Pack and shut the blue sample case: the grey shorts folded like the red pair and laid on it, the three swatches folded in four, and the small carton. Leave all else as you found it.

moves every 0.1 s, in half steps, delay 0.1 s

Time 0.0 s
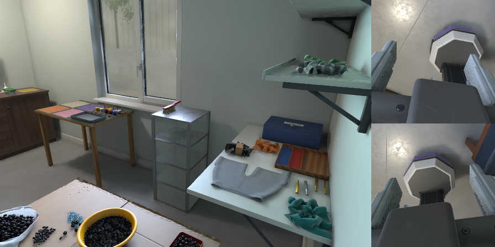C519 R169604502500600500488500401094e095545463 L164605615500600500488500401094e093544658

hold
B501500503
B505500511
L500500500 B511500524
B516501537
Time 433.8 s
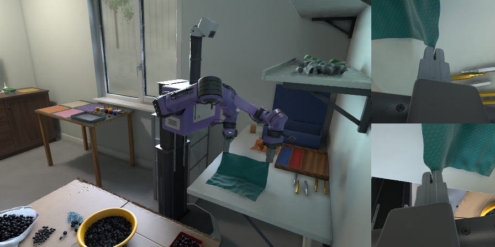C519 R558636520493599488493488401002e525541463 L607636492493599488583512555002e622602580

R464506454506534498500e447498457 L462506452506466500500e481490445
R463510450506534498500e445502457 L461510449506466500500e475494440
R463514450504534501500e443506458 L461514449506466500500e471494440
R463520448504532499500e441508458 L458520445506466500500e466494439
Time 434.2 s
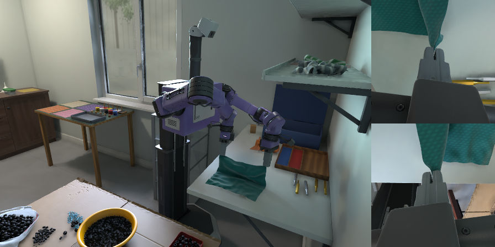C519 R552637511493600494473492404002e516541456 L600637483495600492570510571002e619600570

R461526449504532501500 L455524444506466500500e460496438
R458532447506532500500 L455532442506466500500e454498438
R460538447506534500500 L455538442506466500500e451500441
R463544448504534499500 L458544445506466500500e447502444
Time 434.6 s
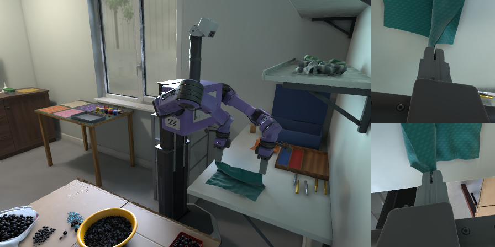C519 R545642502492600499454496411002e505543448 L593642473496600495553506584002e613599559

R464546452501534498500 L461546449504466499500e446504448
R467548455501532496500 L464548454504466499500
R468548461501532496500 L467550457504466499500
R471548464503532495500 L470548460506466498500
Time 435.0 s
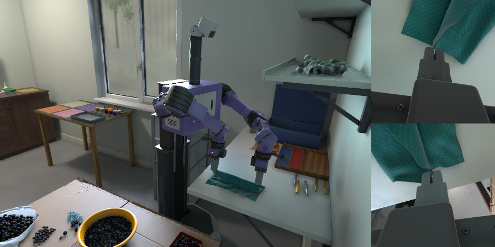C519 R539650493494600502437498422002e495547442 L586650464497600498535503594002e603599549

R476544467503532497500 L473544464505466496500
R482538472503534497500 L477538471505466496500
R485530477503534497500e464526489 L481532476503466497500
R489522484503534497500 L487522483503466497500
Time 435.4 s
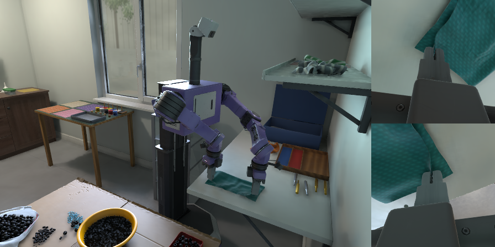C519 R535658487497600505423501437002e488552439 L581658458498600502514499599002e593597541

R493514489503530497500 L490514488503468497500
R495508495501522498500
L498504499502490499500
R500500500
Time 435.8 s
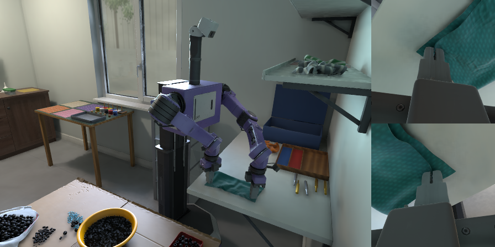C519 R533661486499600508413503451002e483555438 L580660456500600503498497600002e587596537

hold
hold
hold
R494500493 L501500496498500499500
R490500488 L502500491496500499500
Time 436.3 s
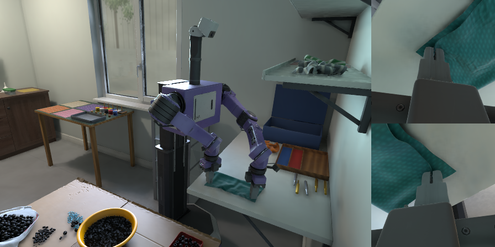C519 R533661486500600507413503451002e483555438 L580660456500600504497496600002e587596537

R485502481 L501502487494500500500
R485502481500500500510 L501502487494500500510
R486502485500500500507 L501502487496500499507
R491500490502500501508 L501500489496500499503
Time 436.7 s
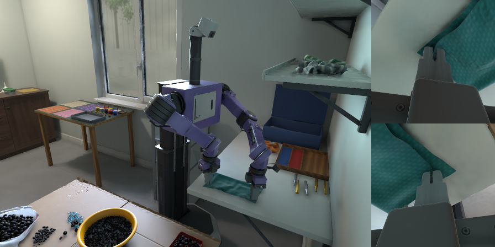C519 R531661483500600508413504451006e478555438 L580661454500600501497499600012e586596537

R492500494 L502500491496500499500
R493500496502500501515 L502500491496500499507
R493502496 L502500491496500499500
R491502496e483508498 L501500489496500499500
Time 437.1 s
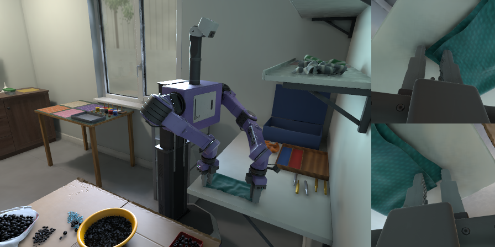C519 R529661481499600509413504451022e475555438 L580661452500600498497502600022e586595536

R485502492501500502500 L503500487491500498500e501508504
R480500489499500504500 L503500481485500498500
R478500487498500507500 L504502478481500497500
R478498487496500507504 L506498476481500497504
